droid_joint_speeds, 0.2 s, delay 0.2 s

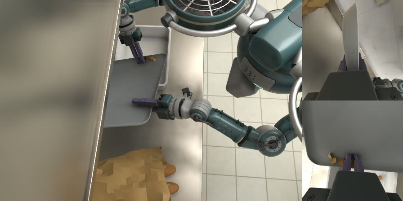R joints 24 72 -11 71 99 -99 -54, 301 -392 1041, 8 49 -87, 71 -64 -30, 7. L joints 67 -2 -69 75 43 -39 91, 453 -207 1151, 50 -78 -39, -6 -48 88, 18. Torso joints 664. Camera 620 149 2055, -21 -34 -92, -76 64 -6

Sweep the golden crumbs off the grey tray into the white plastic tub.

[-0.12, 0.11, 0.08, -0.10, 0.09, -0.04, -0.15, 0.89, 0.00, 0.00, 0.00, 0.00, 0.00, 0.00, 0.00, 0.85, 0.000]
